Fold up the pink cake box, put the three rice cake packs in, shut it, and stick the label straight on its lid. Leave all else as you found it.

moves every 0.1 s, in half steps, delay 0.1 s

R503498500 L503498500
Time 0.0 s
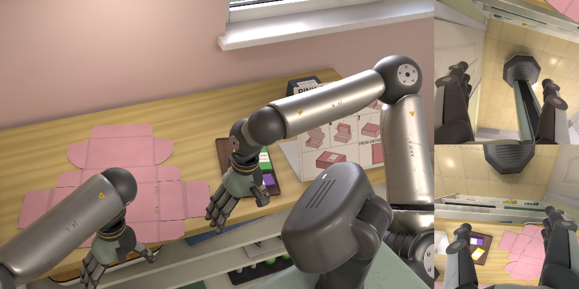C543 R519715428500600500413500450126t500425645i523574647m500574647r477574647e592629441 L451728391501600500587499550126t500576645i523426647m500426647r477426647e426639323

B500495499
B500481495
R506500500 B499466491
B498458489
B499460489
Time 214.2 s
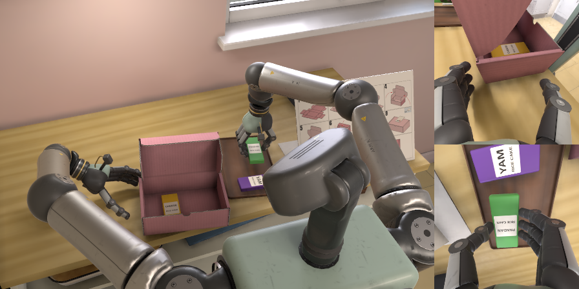C543 R535748521500600499401500488042t500468645i523529647m500528647r477528647e586661467 L442756472584553491489500401123t500571645i523430647m500430646r477431646e421681403

R495466394506498502500e562458491
R491468372507498501500e556456485
R489472365507498501500e536454481
R486476368506498502500e522462482
R488482377504498501500e512476487
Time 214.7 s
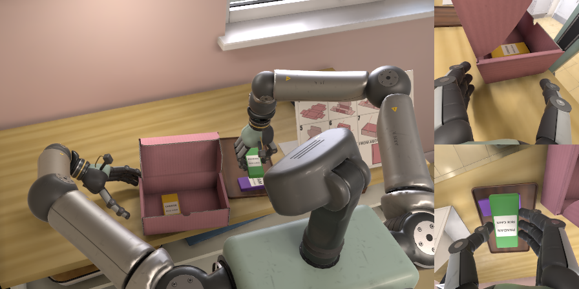C543 R533739494499600507401500486042t500468645i523529647m500528647r477528647e601648463 L443756472584553491489500401123t500571645i523430647m500430646r477431646e421681403

R487484387504498501500e496482489
R478488411504498501500e478486491
R461490436504498501500e457488491
R433494454504496501500e429492490
R410494463504496501500e407496484
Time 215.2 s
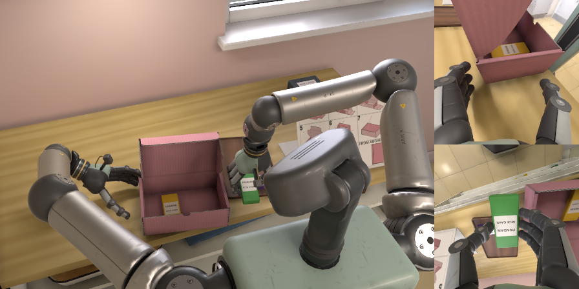C543 R526735468497599513401500484042t500468645i523529647m500528647r477528647e598642460 L443756472584553491489500401123t500571645i523430647m500430646r477431646e421681403

R405496472504498501500
R408498480
R416500498501500501500
R424504516
R439504521
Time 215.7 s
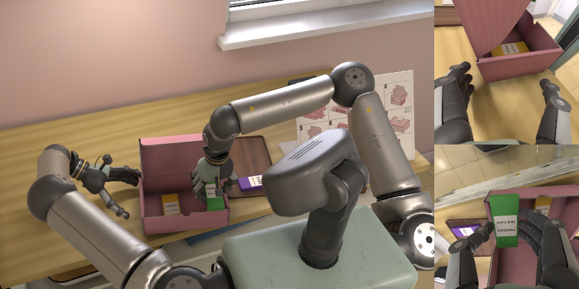C543 R501735462497599516402500482042t500468645i523529647m500528647r477528647e574643455 L442756472584553491489500401123t500571645i523430647m500430646r477431646e421681403

R461504517
R484500510
R497498503
hold
R504498498501500501500
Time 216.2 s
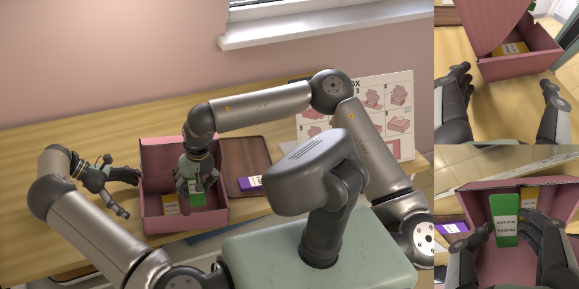C543 R491736466497599516402500482042t500468645i523529647m500528647r477528647e565645452 L442756472584553491489500401123t500571645i523430647m500430646r477431646e421681403

hold
R503500500
R501516511503500500500
R500534521e485518502
R498548520
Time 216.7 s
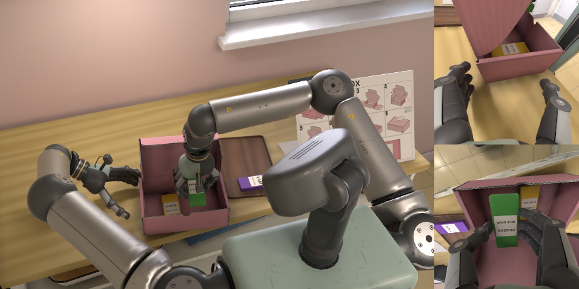C543 R491738467497598517402500482042t500468645i523529647m500528647r477528647e564646452 L442756472584553491489500401123t500571645i523430647m500430646r477431646e421681403

R500554516
R501556508
R503554503
R503546500
R503534500501500501500
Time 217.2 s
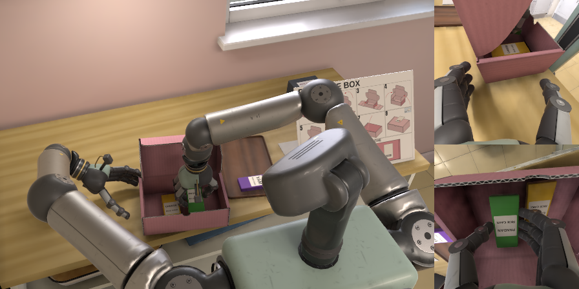C543 R490753471497598517402500482042t500468645i523529647m500528647r477528647e561655455 L442756472584553491489500401123t500571645i523430647m500430646r477431646e421681403

R501524499
R503518497
R504510498
R504506498
hold
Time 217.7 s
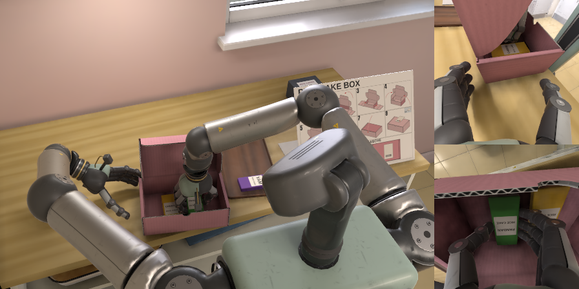C543 R490759471496598518402500482042t500468645i523528646m500528647r477528647e560659457 L442756472584553491489500401123t500571645i523430647m500430646r477431646e421681403

hold
hold
R504498498t500506499i500496499m500497499r500497499
R504494498t500501500i500499500m500499500r500499500
Rt500499500i500501500m500501500r500501500
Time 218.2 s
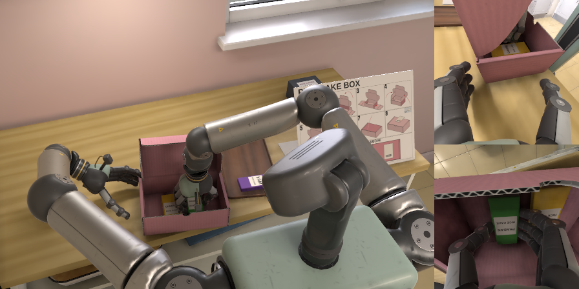C543 R490760471496598517402499482042t500468645i523529646m500528647r477527647e561659457 L442756472584553491489500401123t500571645i523430647m500430646r477431646e421681403

R501492499r500501500
R503486497t500500499i500501500m500501500r500501500
R504474493t500499500i500501500m500501500r500501500e498480490
R505454488t500496500i500505500m500505500r500505500
R506438481t500492500i500509500m500509500r500510500
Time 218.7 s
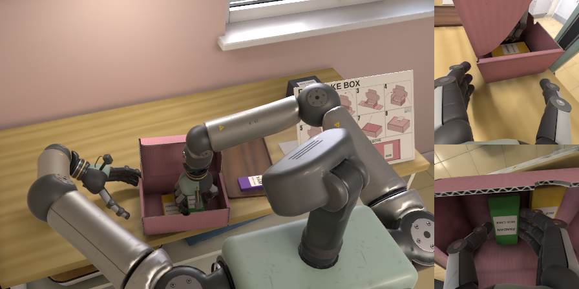C543 R490757471497598518402500482047t500465645i523531646m500530647r477529647e561656456 L442756472584553491489500401123t500571645i523430647m500430646r477431646e421681403

R506430478t500489500i500511500m500511500r500512500
R507430477t500492500
R506442478t500496500
R509458481
R526476486499502499500
